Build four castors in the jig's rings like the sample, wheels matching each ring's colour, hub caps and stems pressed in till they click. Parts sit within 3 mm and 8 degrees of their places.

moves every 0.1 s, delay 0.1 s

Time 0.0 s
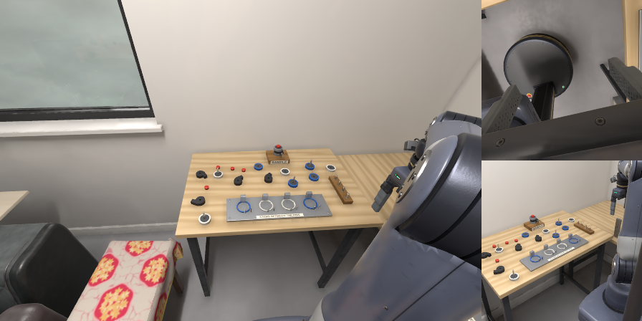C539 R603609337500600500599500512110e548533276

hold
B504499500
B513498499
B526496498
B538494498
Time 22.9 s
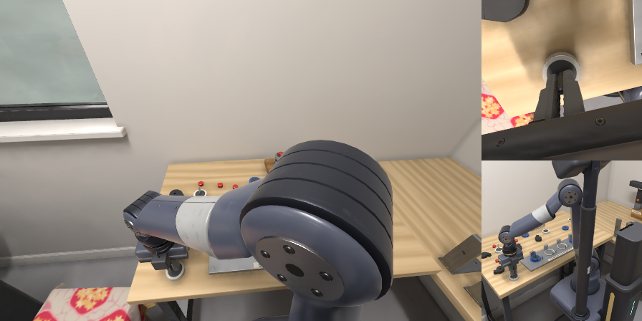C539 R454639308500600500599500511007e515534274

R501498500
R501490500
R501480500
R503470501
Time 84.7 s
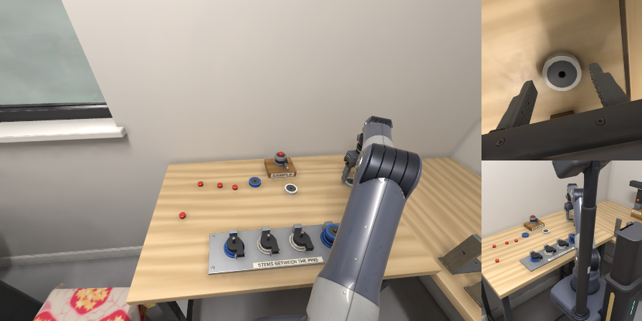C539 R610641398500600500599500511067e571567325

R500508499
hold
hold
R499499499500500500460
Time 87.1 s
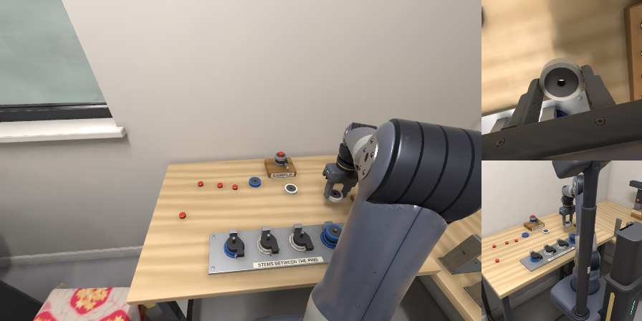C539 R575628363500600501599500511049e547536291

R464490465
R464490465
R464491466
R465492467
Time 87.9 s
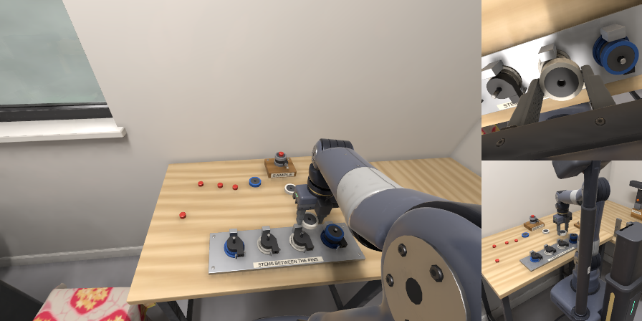C539 R546623333500600500599500511049e535531257

R497508497
hold
R500500500
hold
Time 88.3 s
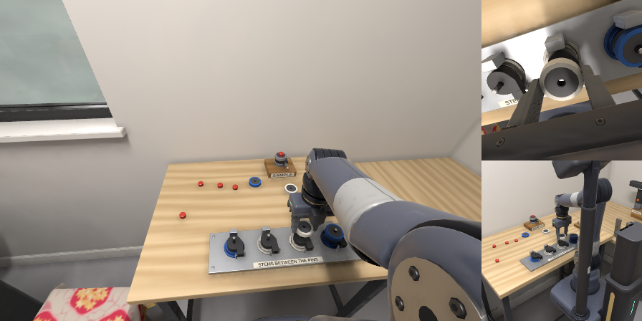C539 R543626331500600500599500511049e535531255

hold
hold
R501500501
R501501501
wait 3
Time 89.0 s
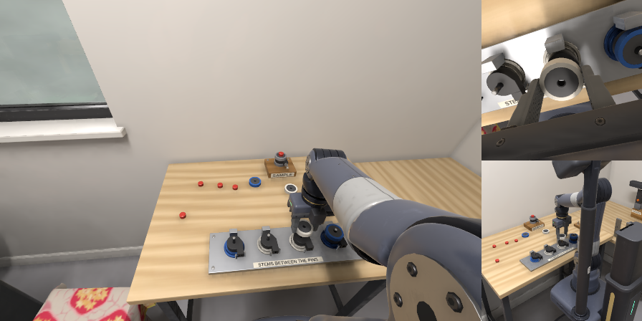C539 R543626331500600500599500511049e535531256

R500504500
R500509499500499500500
R500509499
R500507500
R500504500
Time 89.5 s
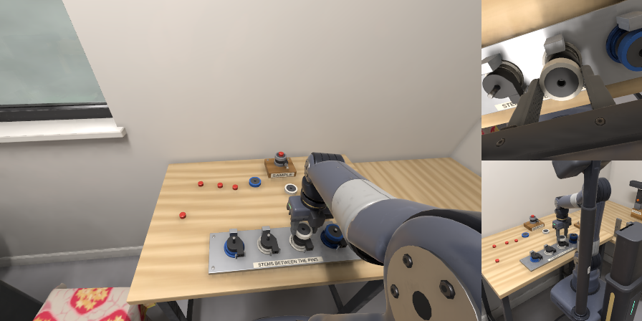C539 R543629331500600500599500512049e535531257

hold
R501500500
hold
hold
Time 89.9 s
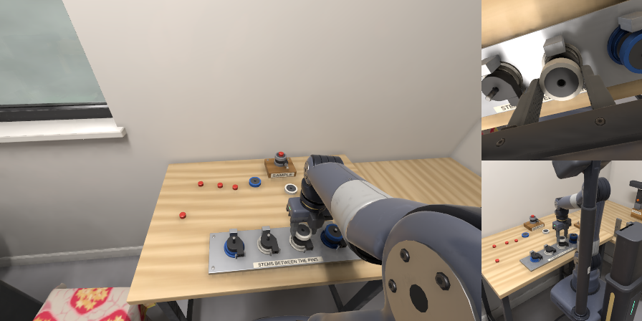C539 R543630331500600500599500512049e535531258

R500505499
R500510499
R500511499
R500509499500500500515
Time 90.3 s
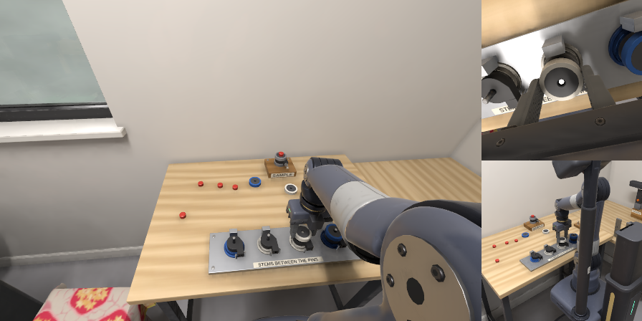C539 R543633330500600500599500512049e535531259

R500505500
hold
hold
hold
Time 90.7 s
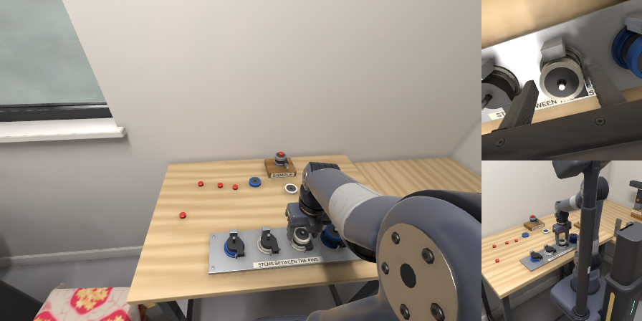C539 R543635330500600500599500512064e535531260

hold
R501492501
R501483503
R501477512500500500503
R502477524
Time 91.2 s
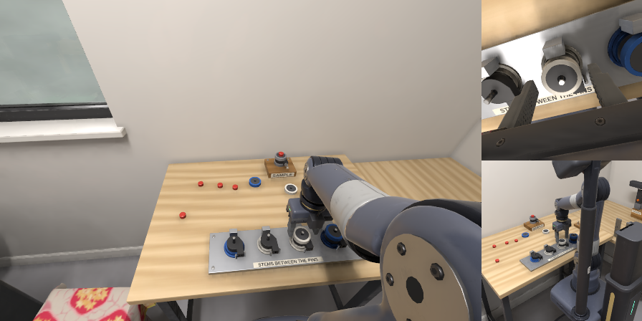C539 R543630332500600500599500512064e535531259

R504485536
R505494544
R505500548
R505503551500501500500
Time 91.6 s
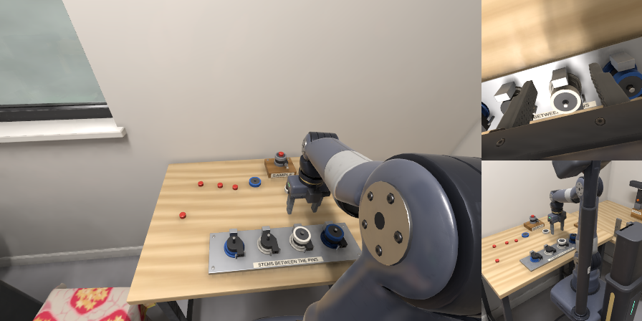C539 R545625348500600500599500512067e536531270

R504504551
R504504550
R505506549
R505509546
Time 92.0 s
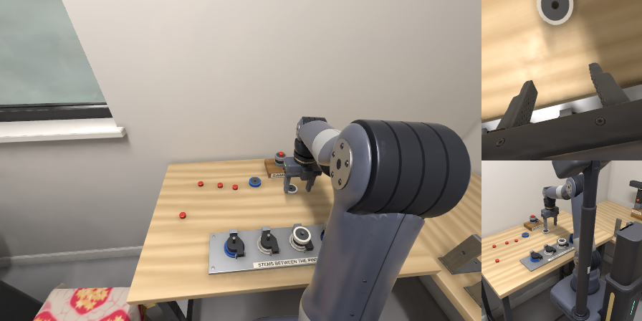C539 R546626370500600499599500511067e538535291

R504516539
R503521530
R501521517
R500517507
